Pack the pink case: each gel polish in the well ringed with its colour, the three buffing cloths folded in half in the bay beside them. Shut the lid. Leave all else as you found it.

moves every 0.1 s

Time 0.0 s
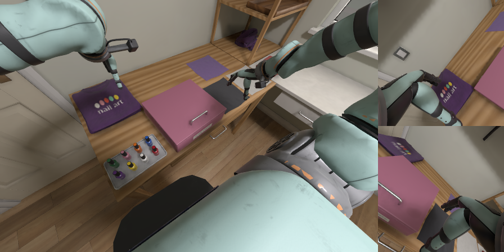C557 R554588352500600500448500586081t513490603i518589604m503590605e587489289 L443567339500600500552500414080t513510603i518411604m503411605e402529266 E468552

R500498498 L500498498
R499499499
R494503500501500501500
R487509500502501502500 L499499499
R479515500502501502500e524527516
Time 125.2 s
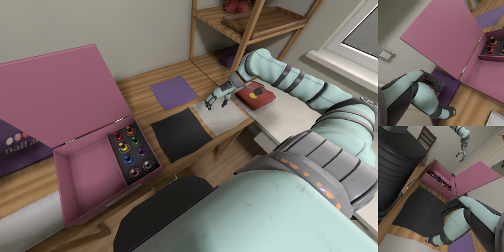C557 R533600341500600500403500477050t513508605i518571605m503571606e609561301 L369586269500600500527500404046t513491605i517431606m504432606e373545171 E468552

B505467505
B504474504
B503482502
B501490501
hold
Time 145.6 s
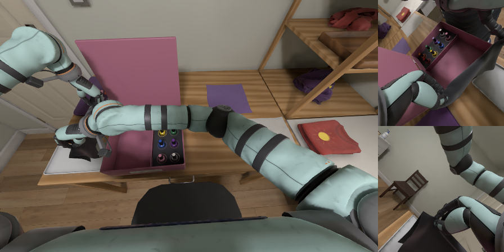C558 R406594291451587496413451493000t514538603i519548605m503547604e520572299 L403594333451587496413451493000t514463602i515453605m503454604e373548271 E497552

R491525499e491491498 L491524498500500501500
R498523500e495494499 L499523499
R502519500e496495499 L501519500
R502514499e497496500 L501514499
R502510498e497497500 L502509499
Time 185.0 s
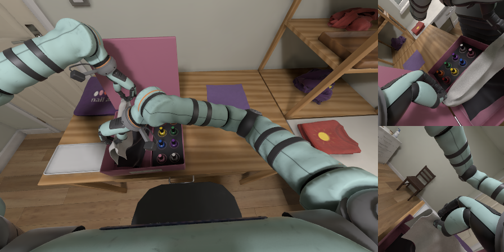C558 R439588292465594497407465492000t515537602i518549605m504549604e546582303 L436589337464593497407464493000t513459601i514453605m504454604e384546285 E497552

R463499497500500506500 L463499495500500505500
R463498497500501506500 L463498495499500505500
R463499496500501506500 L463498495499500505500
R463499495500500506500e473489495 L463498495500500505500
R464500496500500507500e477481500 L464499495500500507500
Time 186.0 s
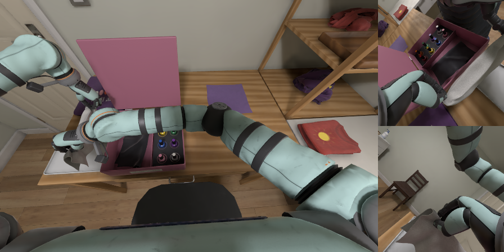C558 R404598288451587496413451493000t515537602i518549605m504549604e519570299 L400598333451587496413450493000t513459601i514453605m504454604e373545270 E497552

R501524501e497494500 L500523499
R503519501e497495500 L502518499
R502514499e497497499 L502513499
R501509498e497497499 L501509499
R501503498e498497500 L501504499
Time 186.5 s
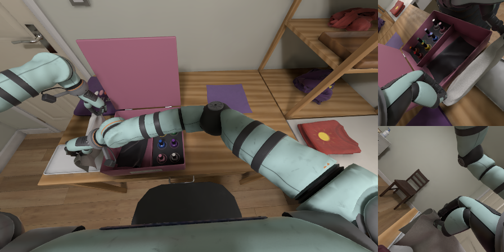C558 R403607289450587496414450493000t515537602i518549605m504549604e517568299 L400607333450587496414450493000t513459601i514453605m504454604e373550270 E497552

Re499498500
hold
R502498499
hold
hold
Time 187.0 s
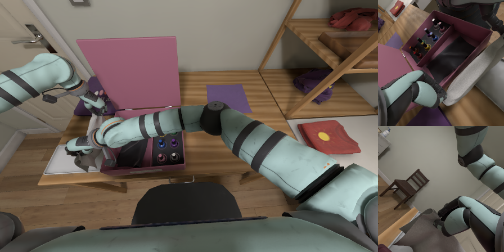C558 R404607289450587496414450493000t515537602i518549605m504549604e517568299 L400607333450587496414450493000t513459601i514453605m504454604e373550270 E497552

R502498498 L502498499
R504498498 L503498499
hold
hold
hold
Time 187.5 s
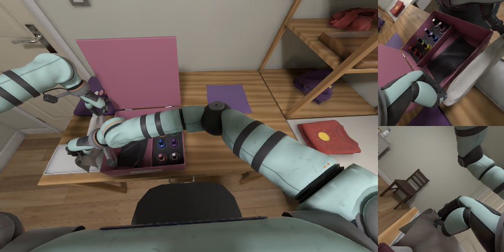C558 R404607289450587496414450493000t515537602i518549605m504549604e518569299 L401607333450587496414450493000t513459601i514453605m504454604e373550270 E497552

hold
hold
hold
hold
hold
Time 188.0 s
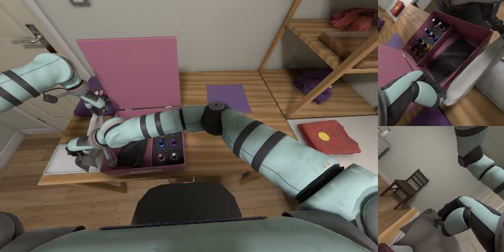C558 R404607289450587496414450493000t515537602i518549605m504549604e518569299 L401607333450587496413450493000t513459601i514453605m504454604e373550270 E497552

hold
hold
hold
hold
hold
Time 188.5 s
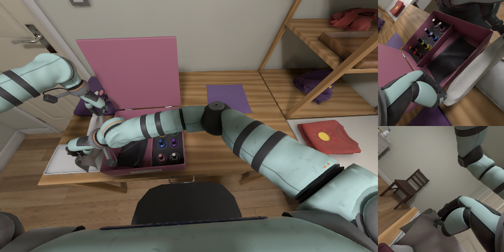C558 R404607289450587496414450493000t515537602i518549605m504549604e518569299 L401607333450587496413450493000t513459601i514453605m504454604e373550270 E497552

hold
R505502499 L505502499
R509506499e505501503 L509506500
R514511500500500499500e509502505 L514510500500500499500
R518514500e512506505 L517513500
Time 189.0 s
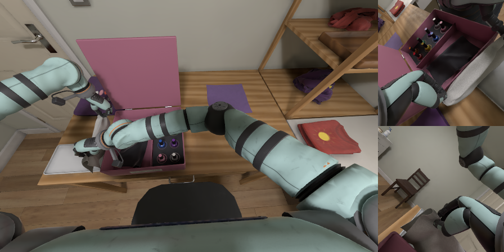C558 R408611289451587496413451493000t515537602i518549605m504549604e521570300 L405611334451587496413451493000t513459601i514453605m504454604e374552272 E497552

R519514500500500497500 L518514501500500497500
R519514500500500495500 L519514501501500495500
R519513500501500494500 L519513500501500494500
R520512500501500492500 L519512500501500493500
R520512500501500492500 L519512501501500492500
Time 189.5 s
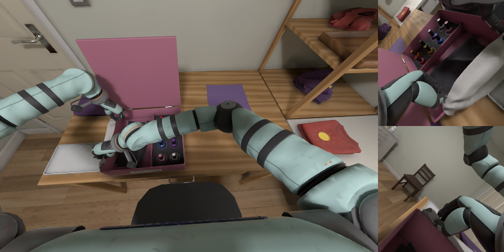C558 R419620290461592497408461493000t515537602i518549605m504549604e528572303 L415620335461592497408461493000t513459601i514453605m504454604e377559274 E497552

R519512500501500492500 L519512501501500491500
R519513501501500491500e506496504 L519512500501500491500
R519513500501500491500e505496503 L519513500501500492500
R519514500501500491500e503494503 L518514501502500491500
R518514500500499490500e501493503 L518514501502500490500
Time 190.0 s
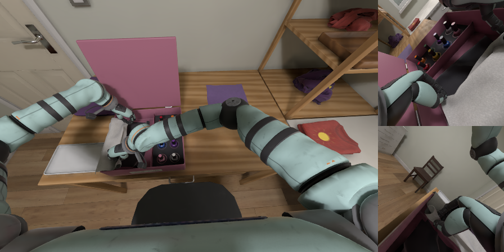C558 R429629291477597498403476492000t515537602i518549605m504548604e531571305 L426629336477597498403477492000t513459601i514453605m504454604e379567274 E497552

R517513500500500490500e499491503 L517514500501500490500
R517513500501500490500e498490503 L517513500501500490500
R519512501501500490500 L519512501501500491500
R520510501501500492500t501516493 L520510501501500492500
R519507500501500493500 L518507500501500493500
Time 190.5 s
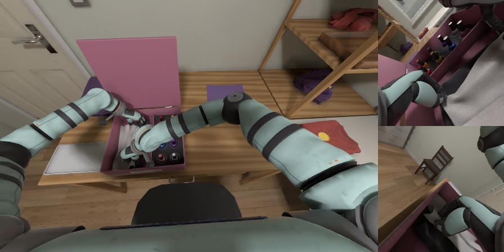C558 R440636292493600499401493492000t515537602i518549605m504548604e533567306 L436636336494600499400494492000t513459601i514453605m504454604e383576274 E497552

R516505499500500494500m500494497 L516505500501500495500
R512503500500500495500i499485494 L512503500501500496500
R508502500 L508502500501500497500
R505501499501500498500
Rm500493497 L502499499
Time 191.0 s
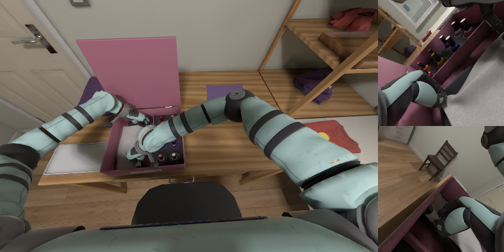C558 R444638292500600500400500492000t515537602i518549605m504548604e534566307 L441638337500600500400500492000t513459601i514453605m504454604e385580274 E497552

Rt501517492 L501498499500500500500
hold
Ri498484493
R502498502 L502498502503500500500
R503498505t501517492 L504498505506500500500
R504499506 L504499507507500501500
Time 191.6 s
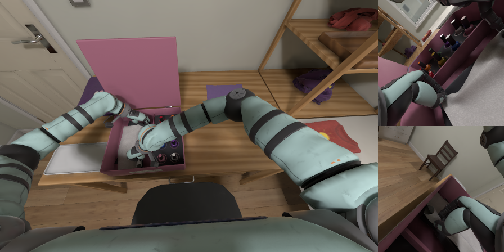C558 R445638293500600500400500492000t513537602i515549605m503548604e534565308 L441638338500600504400501492000t513459601i514453605m504454604e385581274 E497552

R504500505 L503500507507500501500
R503501504 L503501504505500501500
R502502502i501484494 L502502502503500500500
Rt501510496i502489496m500497499 Lt501494497i503510496m500501499
Rt500497500i502499499m500503500 L501499499t500507501i503500499m500495500
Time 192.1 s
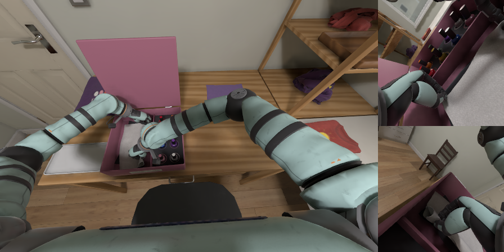C558 R446639295500600500400500492000t513537602i516549605m503548604e535566308 L442639341500599512400501492000t514459601i515453605m504454604e386582273 E497552

Rt499488502i502506500m500507501 Lt499517503i503492500m500490501
Rt499486502i501507500m500507500 Lt499518503m500490501
Rt499488502i500507501 Lt499512502i501493501m500494501
Rt500495500i500503500m500502500
Rt500499500
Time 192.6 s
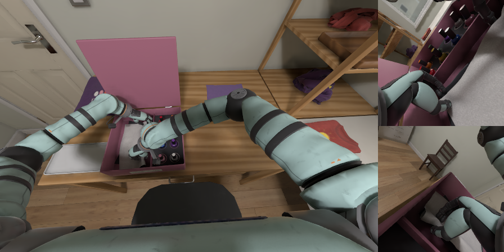C558 R446639295500600500400500492020t513523605i518556605m503555605e535566308 L442639341500599512400501492019t513477604i518445605m503444605e386582273 E497552

hold
hold
R500495499t500499500i500501500m500501500 L500495499t500501500i499498500m500499500e498495502
R498491499t500497500i500503500m500503500 L498491499t500503500i499495500m500497500
R498486498 L497486497499500500500i500497500
R498482497t500497500m500503500 L498481496498500500500t500503500i500497500
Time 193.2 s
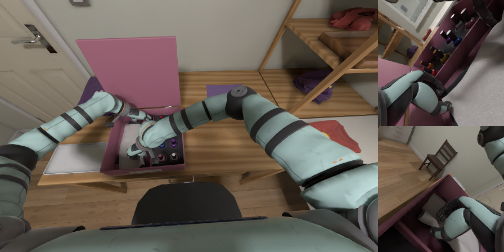C558 R445636295500600500400500492025t513521604i518558605m503558605e535563308 L441636341500599512400501492025t512479604i517441605m503442605e384579273 E497552

R498477495t500497500i500502500m500503500 L498476495497500500500t500503500m500498500
R498472494t500497500i500502500 L498472493496500500500t500503500i500497500m500497500
R500468494t500496500i500504500m500504500 L500468493495500500500t500504500i500497500m500496500
R501466494m500503500 L502466495495500500500
R504467495t500495500i500505500m500504500 L504468496495500500500t501504500i500496500m500496500
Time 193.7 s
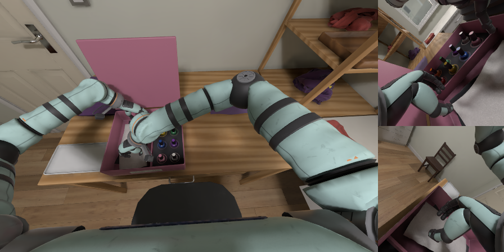C558 R444621293500600500400500492033t512516604i518562605m503563605e535553310 L440621338500600504400500492033t512484604i518438605m503437605e380570275 E497552

R506472495m500503500 L505472496496500499500
R504483497 L504482497
R502494498t500499500 L502493499499500500500
hold
hold
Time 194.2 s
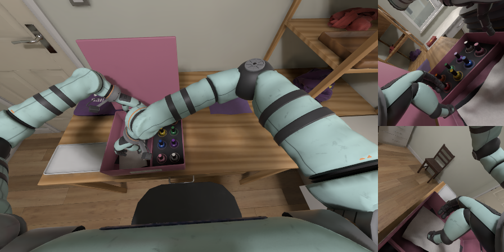C558 R445613292500600500400500492040t512513604i518566605m503566605e536548311 L441613337500600500400500492039t513486604i518435605m503435605e380566276 E497552

hold
hold
R507496500m500501500
R514493503t500499500i500501500
R521490505500501501500m500501500 L501498499
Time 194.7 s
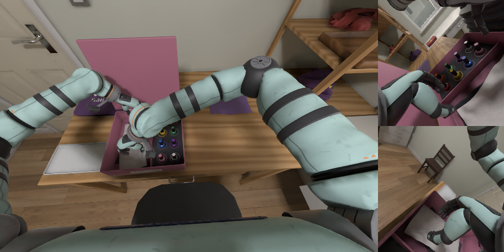C558 R449612293500600500400500492041t512512604i518566605m503566605e539547312 L441613337500600500400500492039t513486604i518435605m503435605e380566276 E497552

R527488507500502500500t500498500i500502500m500502500
R535488510500502500500
R540490512500502500500t500497500i500502500m500503500
R543494514499505500500t500495500i500505500m500505500
R544498514499507499500t500498500i500502500m500502500
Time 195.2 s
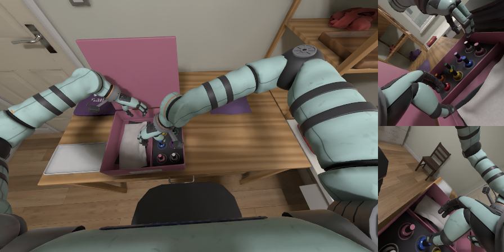C558 R469607300499600500400499499050t512508604i518570605m503571605e559542314 L441613337500600500400500492039t513486604i518435605m503435605e380566276 E497552

R544500515500507499500t501494500i500506500m500506500e541493495
R544500515500506499500t501498500i500502500m500502500
R544500515500505500500t500493500i500507500m500506500
R544501515500505500500t500498500i500502500m500502500
R544500515500506499500t500493500i500506500m500506500
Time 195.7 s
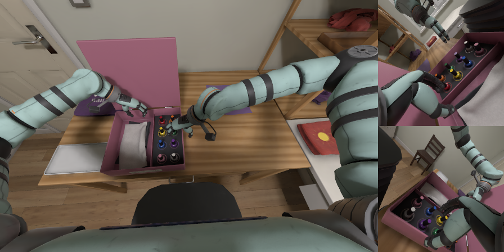C558 R493608309499600500401499511061t513503605i518576605m503576605e583540309 L441614337500600500400500492039t513486604i518435605m503435605e380567276 E497552

R542500514500505499500t500497500i500502500m500502500
R534499511500504500500t500494500i500506500m500506500
R524500508500503499500t500496500
R512500504
hold
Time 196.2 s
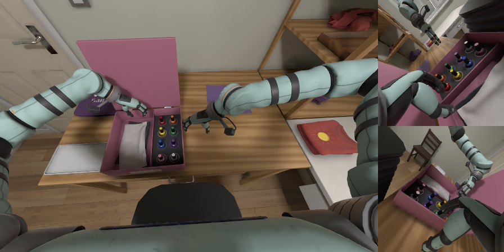C558 R506609314500600500401500516074t513496605i518583605m503583605e597538302 L441614337500600500400500492039t513486604i518435605m503435605e379567276 E497552

R500498499500500500500
hold
R502499500
R507501507500501500500
R513503515500502500500
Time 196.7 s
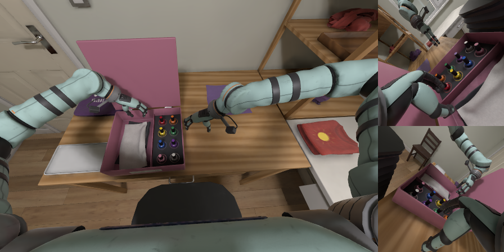C558 R508609316500600500401500517074t513496605i518583605m503583605e598537301 L441614337500600500400500492039t513486604i518435605m503435605e380567276 E497552

R521505524500503500500
R527507532500504500500
R530508536500504500500
R530508536501504500500
R530508536501504500500
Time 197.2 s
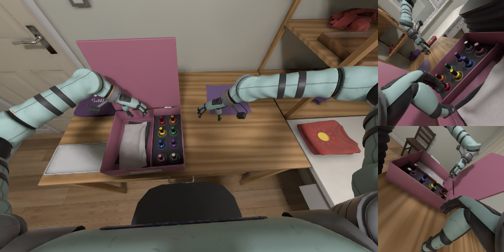C558 R523614335500600500403500524074t513496605i518583605m503583605e604540297 L441614337500600500400500492039t513486604i518435605m503435605e379566276 E497552

R530508536500504500500
R530508535501504500500
R530508535501504499500
R530508536501504499500
R529509536501505500500
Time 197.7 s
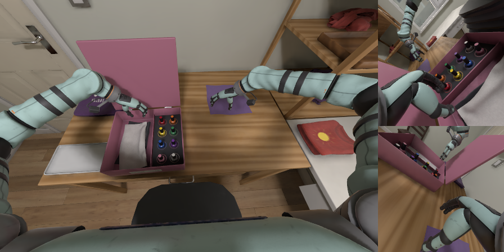C558 R540619355500600500405500531074t513496605i518583605m503583605e605549296 L441614337500600500400500492039t513486604i518435605m503435605e379566276 E497552

R528513534501505500500
R525518532500504499500
R519523526501503499500
R513526518e482521509
R507525511
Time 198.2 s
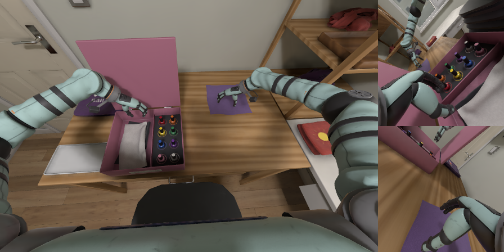C558 R551632370500600500407500536074t513496605i518583605m503583605e598560299 L441614337500600500400500492039t513486604i518435605m503435605e379566276 E497552

R503522507
R501517503
R500511501
R499505500500500500500
hold
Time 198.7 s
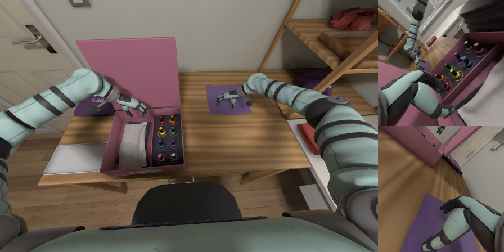C558 R552639372500600500407500536074t513496605i518583605m503583605e593567301 L441614337500600500400500492039t513486604i518435605m503435605e379566276 E497552

hold
hold
hold
hold
R499498499
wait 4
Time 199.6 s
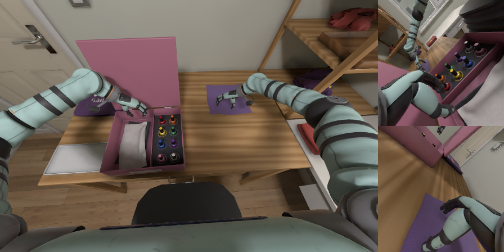C558 R552639372500600500407500536074t513496605i518583605m503583605e592567301 L441614337500600500400500492039t513486604i518435605m503435605e379566276 E497552

Re499512497
Re498521494
R500498499e496522493
Re494521494
Re492521494
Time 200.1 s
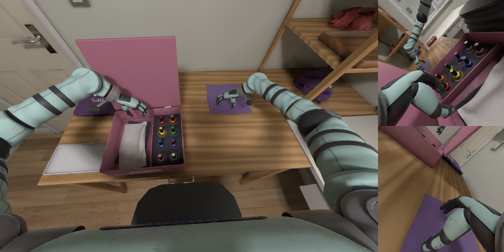C558 R551638372500600500407500536074t513496605i518583605m503583605e592575297 L441613337500600500400500492039t513486604i518435605m503435605e379566276 E497552

Re489520495
Re487520495
Re486519496
Re488514497
hold
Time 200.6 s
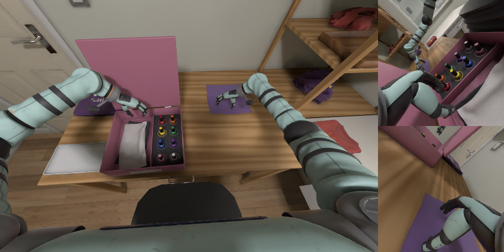C558 R552639371500600500407500536074t513496605i518583605m503583605e587586294 L441613337500600500400500492039t513486604i518435605m503435605e379566276 E497552

hold
hold
R500503499
R500508499
R500508498
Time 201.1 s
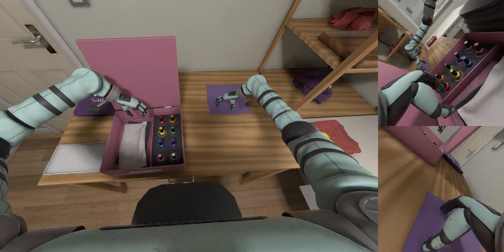C558 R551641372500600500407500536074t513496605i518583605m503583605e586586295 L441613337500600500400500492039t513486604i518435605m503435605e379566276 E497552

R501506498
R501504499
R500502499
hold
hold
Rm501501500
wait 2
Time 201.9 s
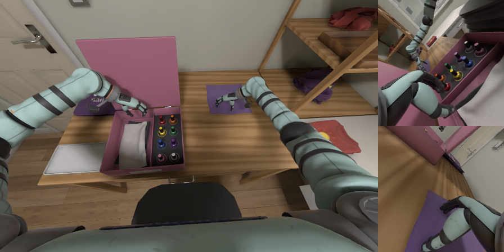C558 R552643372500600500407500536075t513496604i518583605m503583605e585587295 L441613337500600500400500492039t513486604i518435605m503435605e379566276 E497552

R499500496
R498500492m500501501
R497499488
R496500485
R495500482
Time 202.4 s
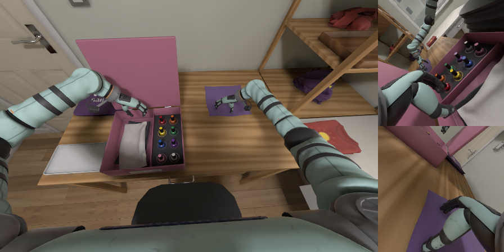C558 R550643367500600500407499537075t512496604i518583605m503585605e588590291 L441613337500600500400500492039t513486604i518435605m503435605e379566276 E497552

R493500479
R492500475m501499500
R491500472m501498500
R491500471
R490500470
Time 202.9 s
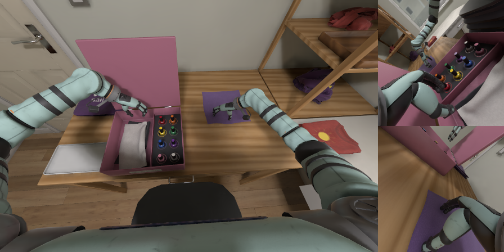C558 R545643353500600501407500537075t512496604i518583605m503584605e596594281 L441613337500600500400500492039t513486604i518435605m503435605e379566276 E497552

R490500470
R490500471
R491500471
R490500471
R490500471
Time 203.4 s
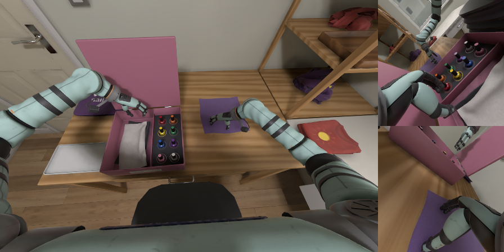C558 R539643338500600501407500537075t512496604i518583605m503583605e602596272 L441613337500600500400500492039t513486604i518435605m503435605e379566276 E497552

R491500470
R491500470e504506484
R490500471e503507485
R490500471t501500500e503505486
R491500471m501499501e503505486
